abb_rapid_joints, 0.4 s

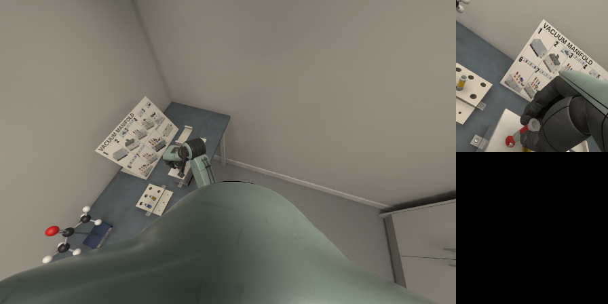R joints -27 2 125 27 -95 -34, 417 294 1048, 2 6 -100, 32 95 6, 7, tips 19 41 148, 31 67 150, 8 68 149, -13 52 67. Torso joints 784. Base. Camera 98 6 1749, 52 5 -85, 9 -100 0
MoveAbsJ [-26.8,2.3,124.9,27.4,-95.1,-34.2], vmax, fine, tool0;
g_MoveTo 7.2;
Set_thumb [18.7,41.1,148.0];
Set_index [31.3,66.5,150.2];
Set_middle [8.2,68.2,148.5];
Set_ring [-13.3,52.2,67.2];
Set_torso [784.0];
Set_base [0.0,0.0,0.0];

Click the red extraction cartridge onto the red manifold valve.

MoveAbsJ [-26.8,2.3,124.7,27.4,-95.0,-34.2], vmax, fine, tool0;
g_MoveTo 27.1;
Set_thumb [19.7,30.7,148.5];
Set_index [30.6,82.4,150.3];
Set_middle [8.2,80.0,149.5];
Set_ring [-13.3,50.2,72.2];
Set_base [-0.1,0.0,0.0];
